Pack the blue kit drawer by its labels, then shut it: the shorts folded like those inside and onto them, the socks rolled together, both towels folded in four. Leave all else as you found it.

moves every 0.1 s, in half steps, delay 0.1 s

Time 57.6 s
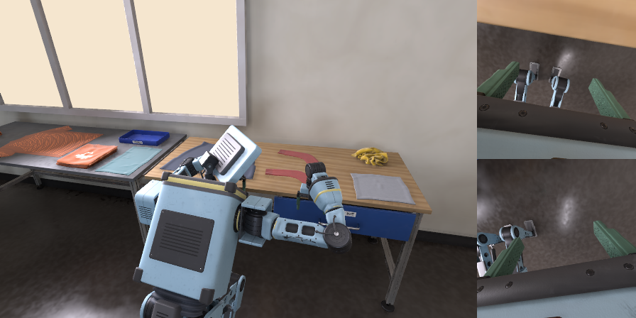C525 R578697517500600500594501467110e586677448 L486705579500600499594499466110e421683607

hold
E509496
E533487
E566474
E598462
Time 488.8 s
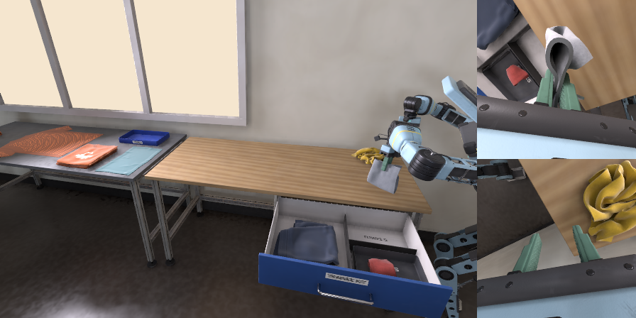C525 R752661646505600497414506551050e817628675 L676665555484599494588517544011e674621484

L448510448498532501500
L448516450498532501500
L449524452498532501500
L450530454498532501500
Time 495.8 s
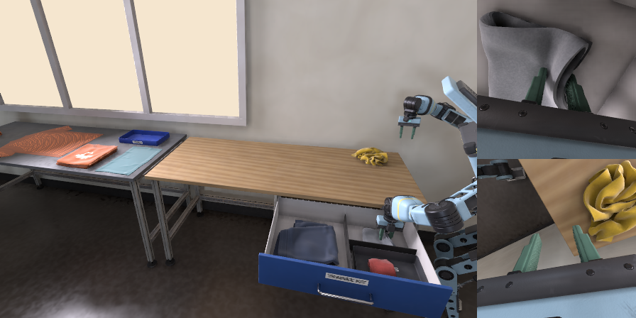C525 R752661646505600497414506551050e817628675 L679749524499600501597501474030e682659454

L506464499500500500504
L501442497
L496424498500500500503
L491418496
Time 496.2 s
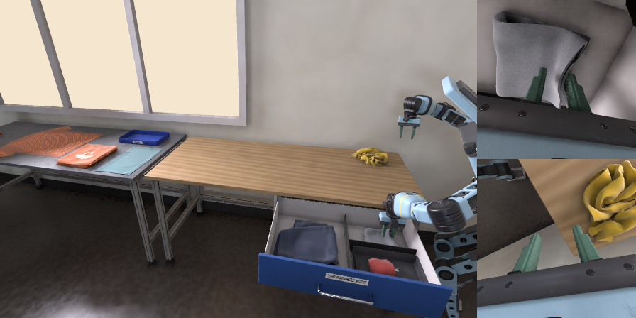C525 R752661646505600497414506551050e817628675 L680739523500600500597500474034e682653450

L486418497499500498503
L482418495e501460483
L481418493500500500503
L482418495
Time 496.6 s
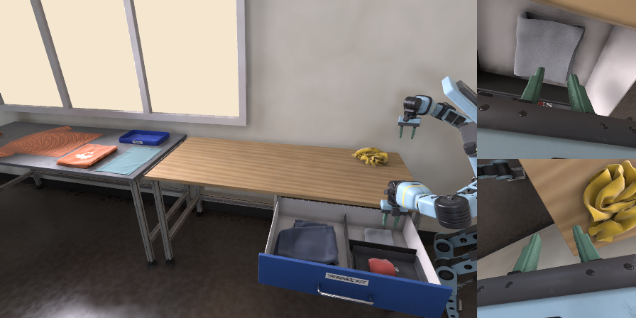C525 R752661646505600497414506551050e817628675 L678722522500600500597500474037e683647447

L480420494500500500503
L480420494
L480420494497498499503
L481420496
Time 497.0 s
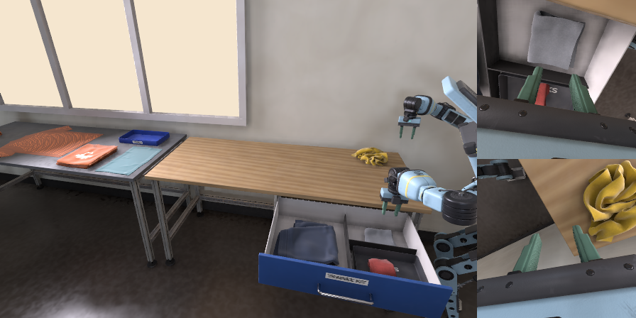C525 R752661646505600497414506551050e817628675 L673702520500600500597500474046e684640443

L479422497500500500503e500468500
L482428497
L487438499
L491452501
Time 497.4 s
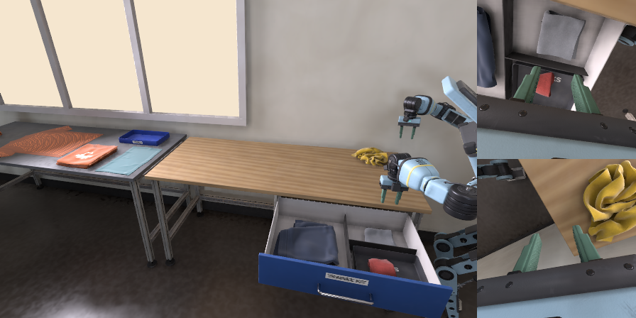C525 R752661646505600497414506551050e817628675 L669687519500600500597500474049e684635443

L494466501
L498482501
L500494500500500500504
hold
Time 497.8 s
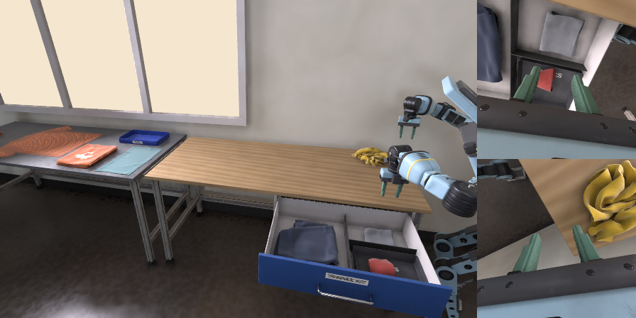C525 R752661646505600497414506551050e817628675 L668678519500600500597500474049e684632444

L500500500500500500497
hold
hold
R498500508500504500500
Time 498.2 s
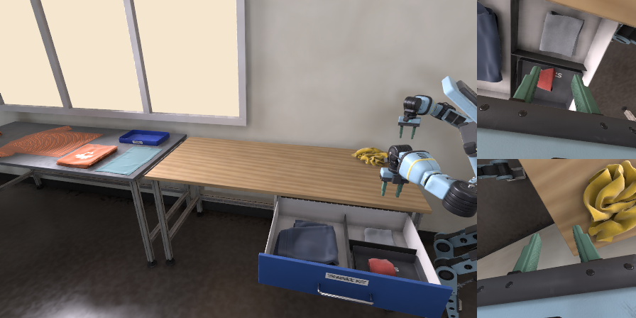C525 R752661646505600497414506551050e817628675 L668678519500600500597500474050e684632444

R496500517500510500500
R495504522500514500500
R494504525501518502500
R492506529501522502500
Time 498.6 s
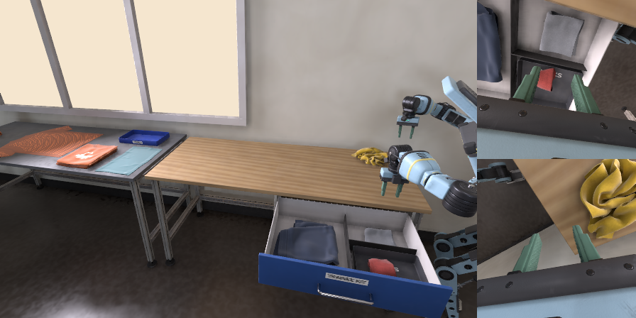C525 R751661649505600497419506558050e818629675 L668678519500600500597500474050e684632444

R490508532502524499500
R487510539502526499500
R485512540501528502503
R484514543501532502500
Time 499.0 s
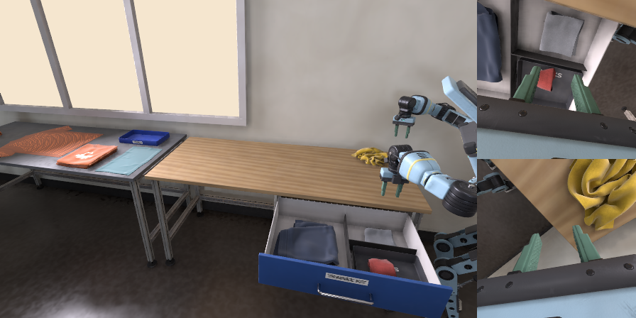C525 R749663656504600497429505571050e818630675 L668678519500600500597500474050e684632444

R485516545503532501497
R484516546503532501500
R484518546503534501500
R483520544503534501500
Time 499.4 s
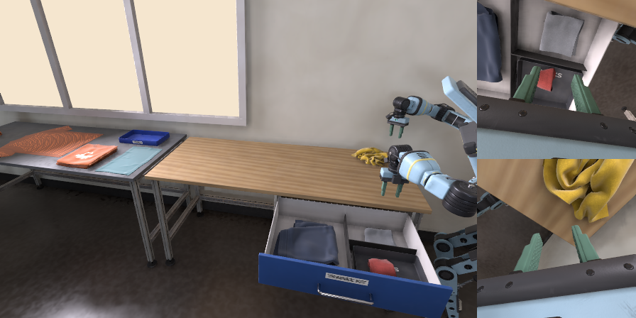C525 R745666667503600497452504587048e817631675 L668678519500600500597500474050e684632444

R484520543501532502500e493500500
R484520543501532502500e497498499
R485520545503532501500
R485524545503532501500
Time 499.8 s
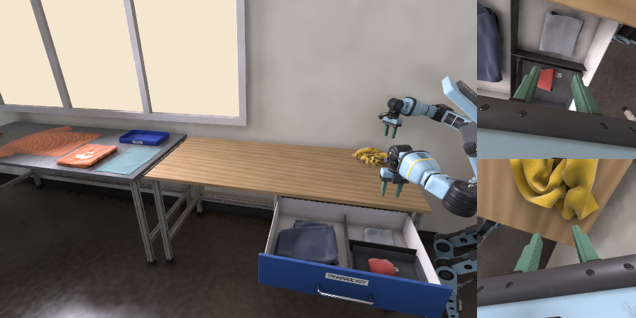C525 R742670676502600498473503596048e816632675 L668678519500600500597500474050e684632444

R484524543501534502503
R487524539501532502500
R488524538503530501495
R491524534503528501500
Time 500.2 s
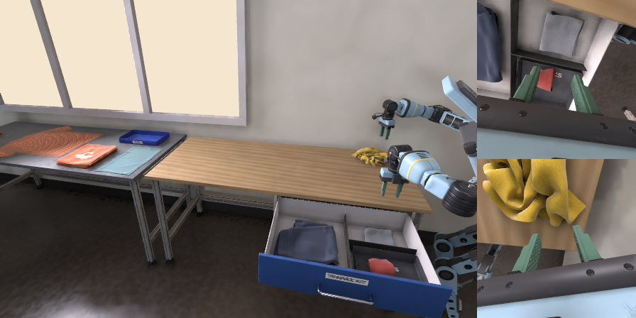C525 R739676686501600498500502600051e812634674 L668678519500600500597500474050e684632444

R490522530503524501500
R493520526501520502500
R497518521500518500500
R498516515500516500500
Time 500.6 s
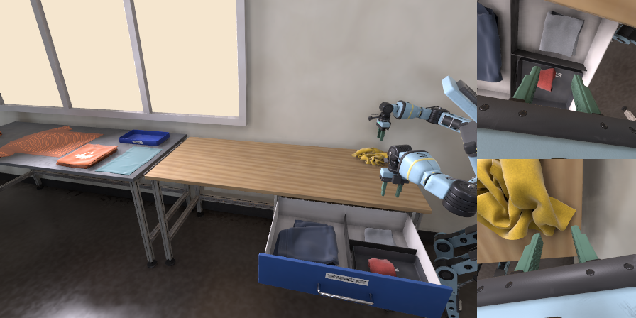C525 R737681693500600499518501598046e810636674 L668678519500600500597500474050e684632444

R497514511503512501500
hold
R499502503500502500500
hold
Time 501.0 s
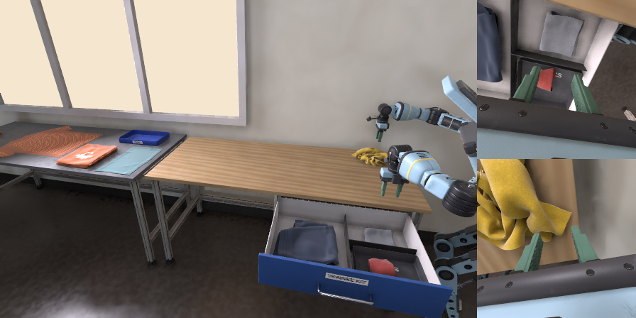C525 R737684695500600500525500597046e810636674 L668678519500600500597500474050e684632444

hold
R502508503500498500503
R504518510498496501500
R506530513497496502495
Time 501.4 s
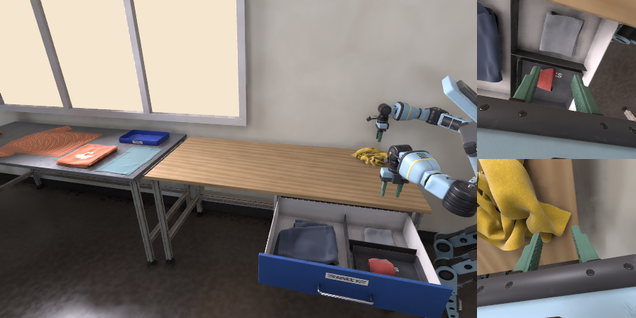C525 R737685696500600500525500597049e810637674 L668678519500600500597500474050e684632444

R504536514497494502494
R506544513497494499500
R506548510497494499500
R505550508496494500500e502512499
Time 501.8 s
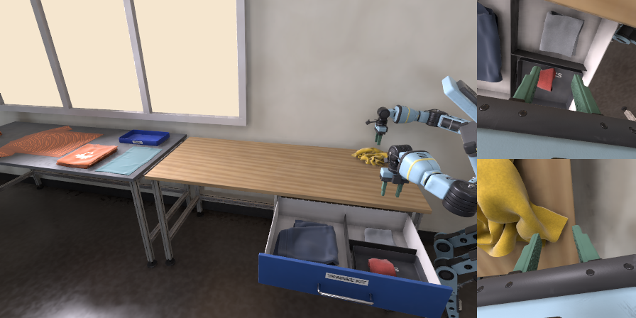C525 R738694699500600497521503598047e810641674 L668678519500600500597500474050e684632444

R504548507497494502500
R502546503497494502500
R504544502496494500500
R500534500498494501500
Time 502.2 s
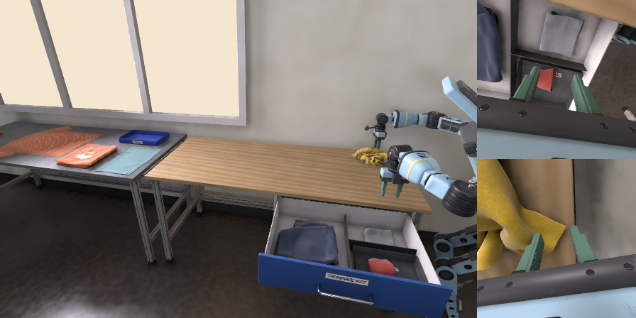C525 R739703700499600495517506598043e810643674 L668678519500600500597500474050e684632444

R500524500498496501503
R500512500500498500503
R500504500500500500495
hold
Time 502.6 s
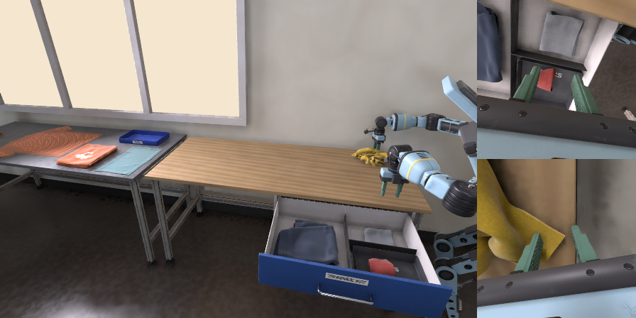C525 R739708700499600493513507599041e810646674 L668678519500600500597500474050e684632444

R500502500
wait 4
R501502497500500500494
R500504496500500500489
R500504496
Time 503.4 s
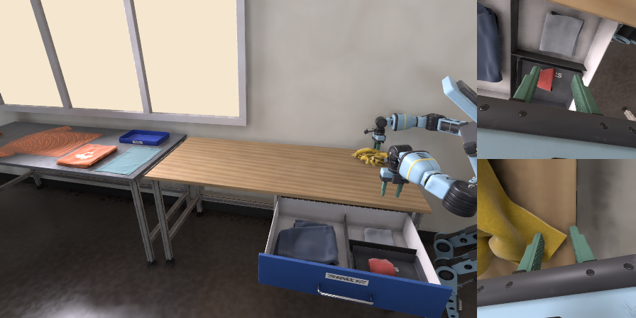C525 R739708699499600493514507599031e810646674 L668678519500600500597500474050e684632444

R500504496499500498495
R500504496
R500504496498500501495
R500504496
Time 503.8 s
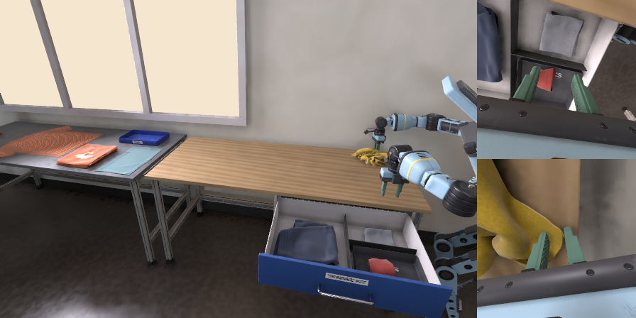C525 R739708699499600492514508599025e810646674 L668678519500600500597500474050e684632444

R500504496500500500495
R499504494499500498500
R500504496499500498496
R500506496
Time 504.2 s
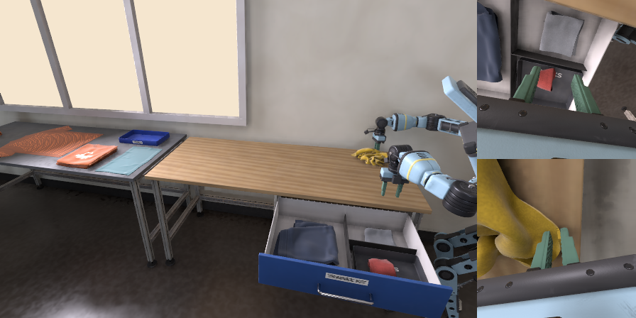C525 R739708698499600491513509599011e810646674 L668678519500600500597500474050e684632444

R500506496498500501497
R500506493
R501506494499500498495
R501506494499500498500
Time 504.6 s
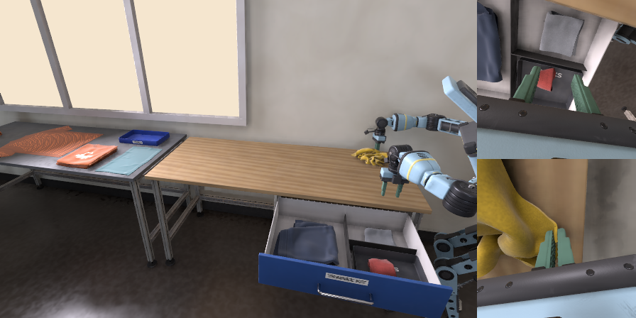C525 R739708697498600491513509599006e810646674 L668678519500600500597500474050e684632444

R501506497
R501506497
hold
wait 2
R501496497e501504497 L498492501e499504503
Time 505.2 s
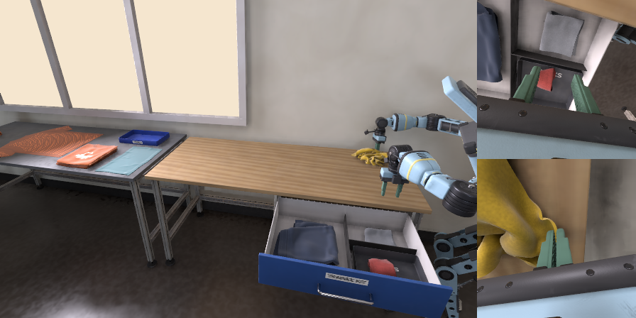C525 R739708696499600491513510599003e810646674 L668678519500600500597500474050e684632444

R499480498500500500500e501504494 L498476501e498504504
R498464501e500498493 L498462501499500503500e499498506
R500452500e499492491 L499452498e500494507
R500450500501500502500e499484491 L500452500e501486506
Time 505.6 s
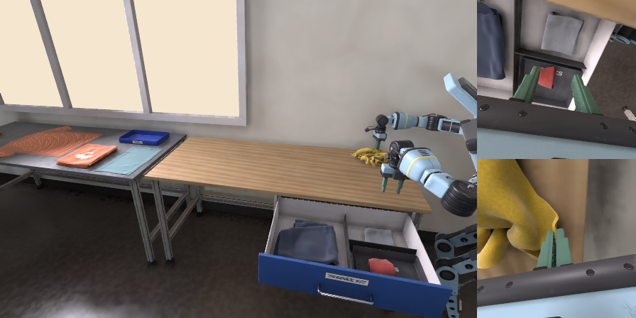C525 R738702696498600491513510599003e810646673 L668672519499600500597501474050e683633444

R500458500e498476489 L500458500500500500500e503478505
R498458501e495472489 L500458500e505472504
R498458501e494470490 L500458500e507470503
R500460500e495472489 L500460500e507472503
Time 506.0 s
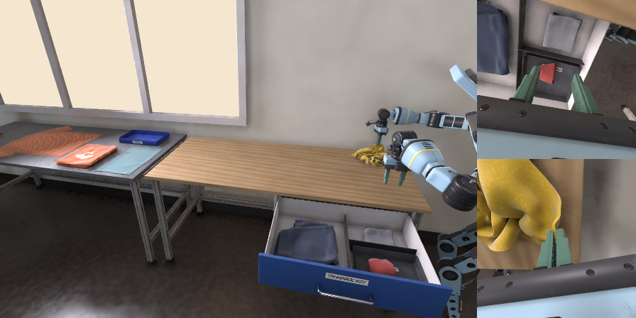C525 R738690696498600491513509599003e809640670 L668660519499600501597501474050e684626446

R500462500e494472487 L500464500501500502500e507474503
R500464500e496472486 L500464500e507474503
R502468499500502500500e495474484 L500466500500500500500e508476505
R502470499e492474479 L500468500e510478508
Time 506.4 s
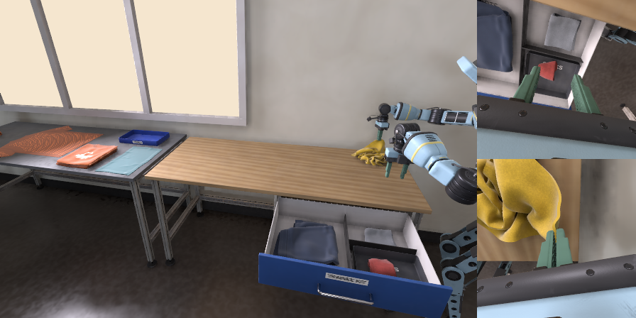C525 R738682696497600491514509599003e808633667 L668652519499600501597502474050e686620447

R502480499499500498500e487474475 L500478500499500498500e513478506
R503498498e485488476 L500494500498500497500e511490507
R503510498499500498500e491506486 L500506500e504508507
R502508499499500498500 L500506500
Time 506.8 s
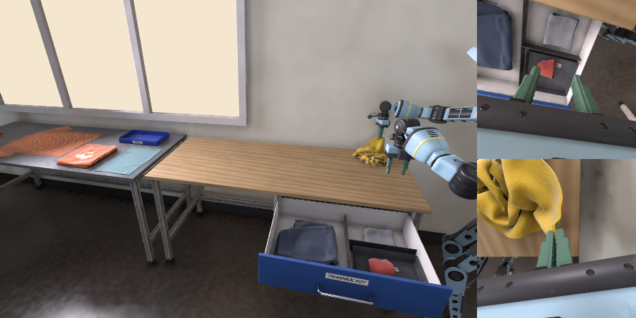C525 R739680696498600490514510599003e806630663 L668649519500600500597500474050e688618448

hold
hold
hold
hold
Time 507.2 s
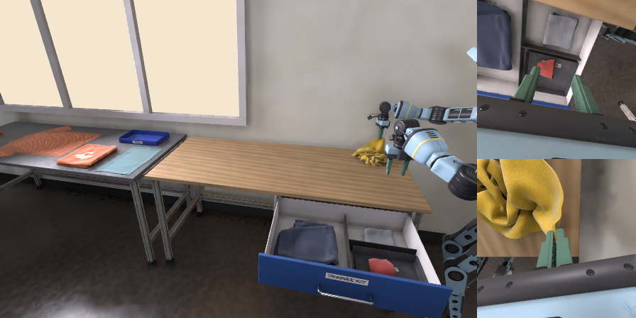C525 R739680696499600490514510599003e805631662 L668650519500600500597500474050e688619448

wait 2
R497490495501498502500
R496480490501494502500
R495472489503492501500
R494468487504490502500
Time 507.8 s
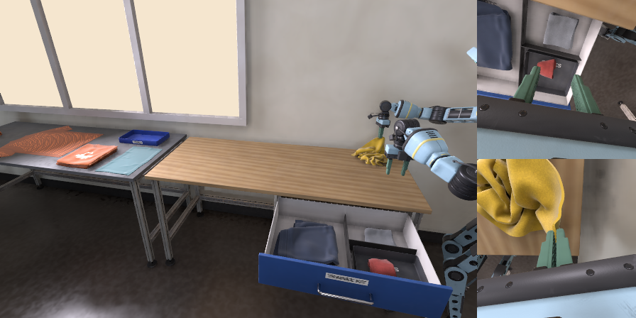C525 R738677694498600491510509599003e806630663 L668650519500600500597500474050e688619448

R492466484504488502500
R490462480504488502500
R490458476506486501500
R490454473506484501500
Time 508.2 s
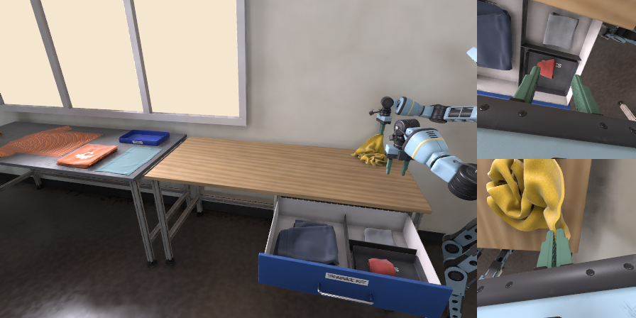C525 R736669690497600495500505600003e807629664 L668650519500600500597500474050e688619448

R488452470507484503500
R486448466507482503500
R484444463507480503500e498470508
R482440460508478505500e502454511
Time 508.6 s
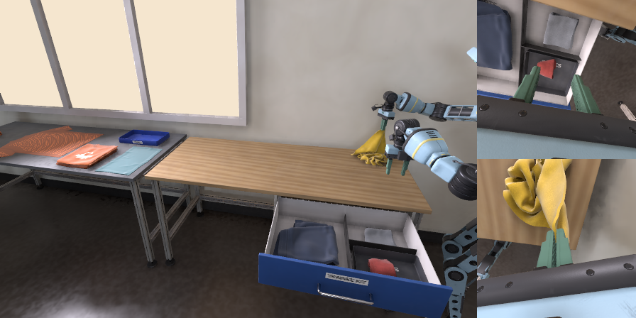C525 R733657682495600500487500599003e807624665 L668650519500600500597500474050e688619448

R483440458508478505500e502450511
R484440456508480505500e497450507
R483446454507480503500e492458503
R481440455508478505500e489454502
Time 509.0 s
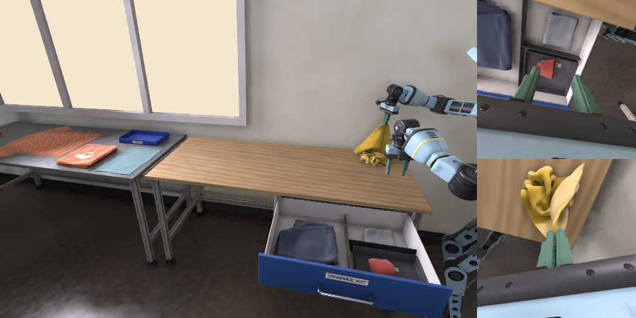C525 R729644672492600505471493596003e806614666 L668650519500600500597500474050e688619448

R483444454507478503500e489450502
R483442454507478503500e487452499
R483442454508478505500e485452495
R482444452508478505500e484454493
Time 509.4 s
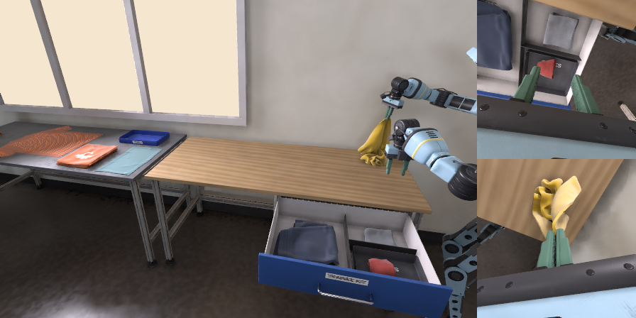C525 R725632662488599509456487589003e803603666 L668650519500600500597500474050e688619448

R482444452508480505500e485450491
R482446452507480503500e481454488
R484442451508478505500e480454487
R485448453508478502500e482454486
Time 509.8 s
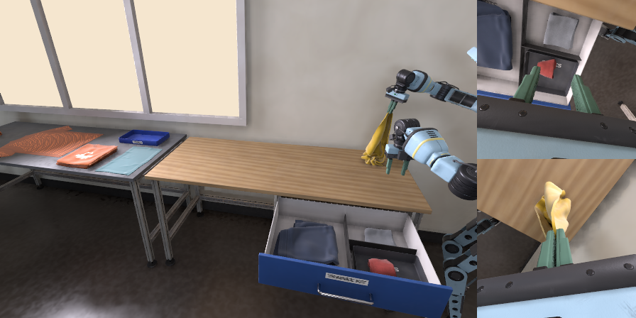C525 R721620651483598512443480580003e799593664 L668650519500600500597500474050e688619448

R484442451509478504500e479452482
R484444451508480505500e483450480
R484446456508480505500e487450480
R485450457507480503500e482460478
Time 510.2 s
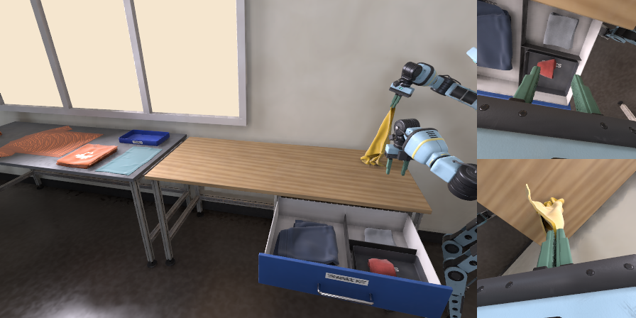C525 R718607641478596516432473568003e796582659 L668650519500600500597500474050e688619448

R487458461507482503500e484472482
R488458465505484504500
R490460469504486502500e487466480
R491466470506488501500e492462479
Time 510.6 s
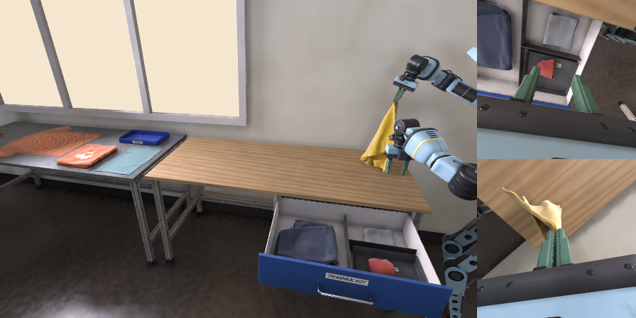C525 R715599634475595516425470559003e793577656 L668650519500600500597500474050e688619448

R491468475505488504500e494468483
R493472478504488502500
R496476482504490502500
R496482486503494501500
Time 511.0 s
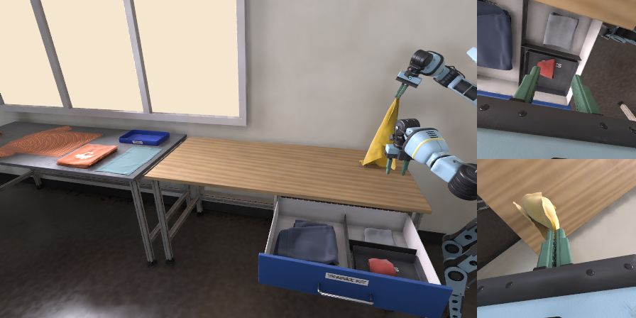C525 R713592628471594517421466551003e791570652 L668650519500600500597500474050e688619448

hold
R499496498
hold
hold
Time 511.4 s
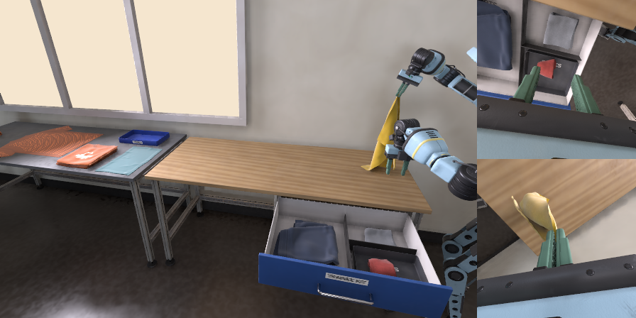C525 R713590627471594518420466550003e790569651 L668650519500600500597500474050e688619448

hold
hold
hold
hold
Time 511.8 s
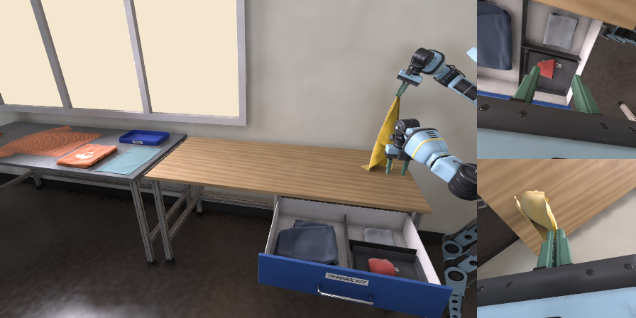C525 R713590627471594518420466550003e790569651 L668650519500600500597500474050e688619448

hold
hold
hold
hold
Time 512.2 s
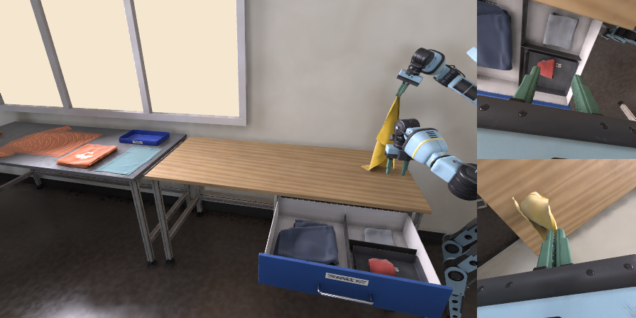C525 R713590627471594518420466550003e790569651 L668650519500600500597500474050e688619448

hold
hold
hold
hold
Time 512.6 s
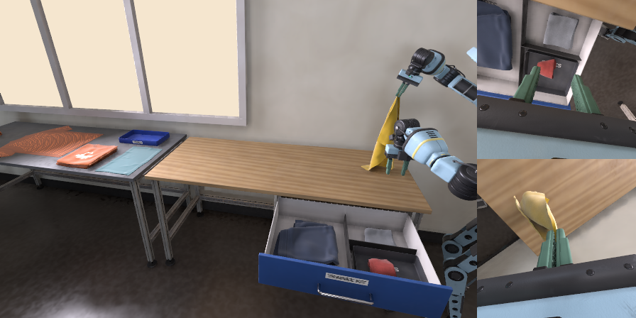C525 R713590627471594518420466550003e790569651 L668650519500600500597500474050e688619448

hold
hold
hold
hold
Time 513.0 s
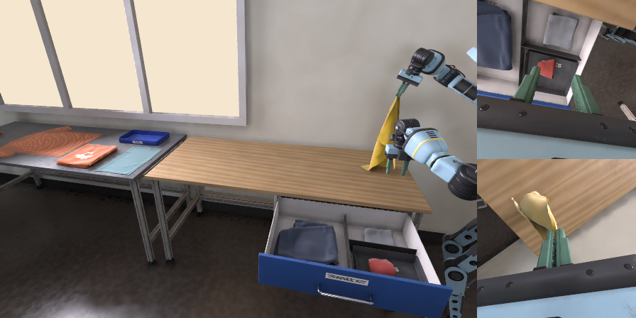C525 R713590627471594518420466550003e790569651 L668650519500600500597500474050e688619448

hold
hold
hold
hold
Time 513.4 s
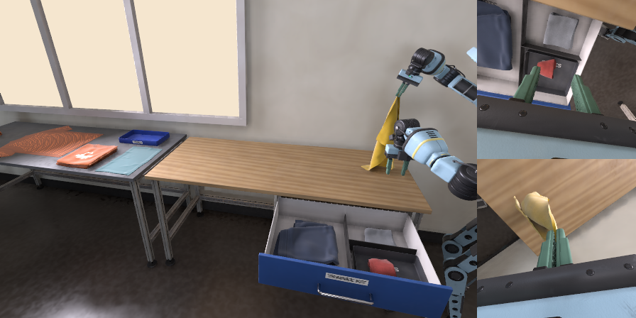C525 R713590627471594518420466550003e790569651 L668650519500600500597500474050e688619448

hold
hold
hold
hold
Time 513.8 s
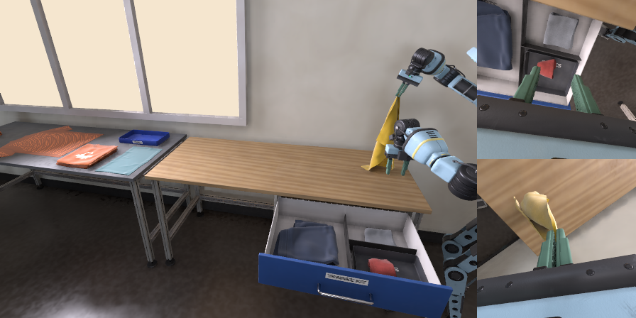C525 R713590627471594518420466550003e790569651 L668650519500600500597500474050e688619448

hold
hold
hold
hold
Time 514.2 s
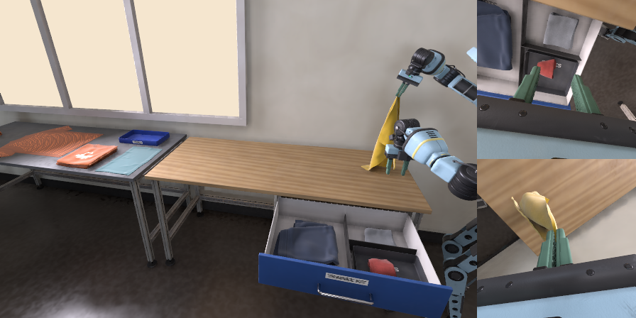C525 R713590627471594518420466550003e790569651 L668650519500600500597500474050e688619448

hold
hold
hold
hold
hold
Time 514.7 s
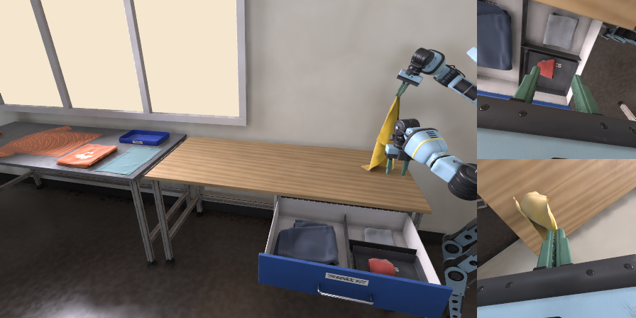C525 R713590627471594518420466550003e790569651 L668650519500600500597500474050e688619448

hold
hold
hold
hold
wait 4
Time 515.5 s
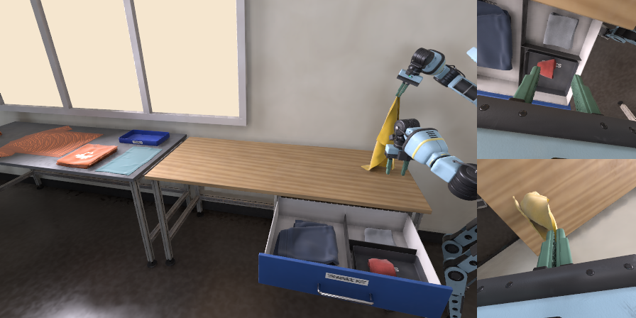C525 R713590627471594518420466550003e790569651 L668650519500600500597500474050e688619448

hold
hold
hold
R500496500 L506500510503500498500
R500492500 L513502525510502496500e498494504
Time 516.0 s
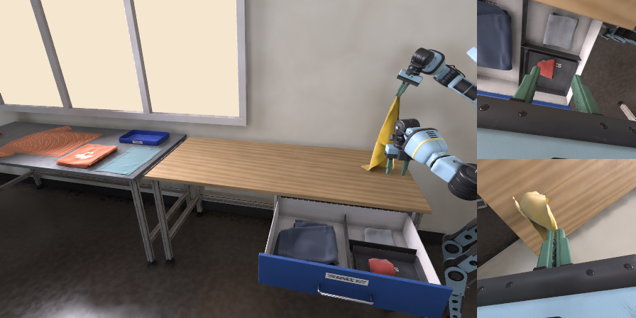C525 R713590627471594518420466550003e790569651 L669650520501600501597499474050e688619448

R500488500 L520504535513504494500e498490501
R500486500 L522506538515504493504e498498504
R500484500 L525510548519504493500
R500484500e506486494 L530514555522504491500
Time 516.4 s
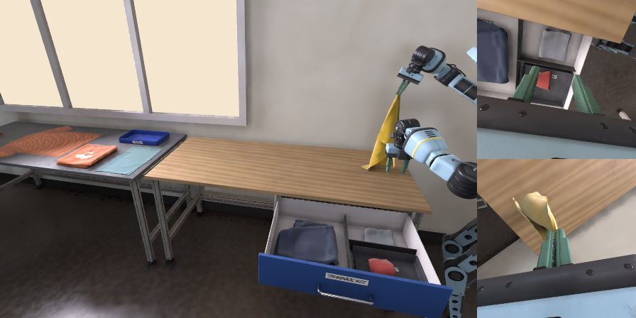C525 R713588627471594518420466550003e790568650 L673651528505599511596498472054e687618449

R502482499e509478492 L533516560526504489497
R502482499e506480491 L536520565529504489500
R499484498e504482491 L539524570529506489500
R498486501e503488493 L542526571530506488500
